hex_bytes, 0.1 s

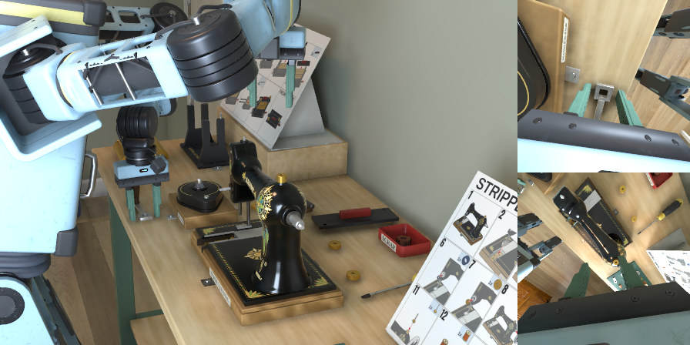R 20 345 1270, -1 100 0, 99 0 -11, 50. L -255 682 1560, 2 100 -3, -93 1 -37, 44. Base. Camera 696, 0 35 94, 100 0 0

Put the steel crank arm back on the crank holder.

8008008008008008008A88008008008008017F298A800800800
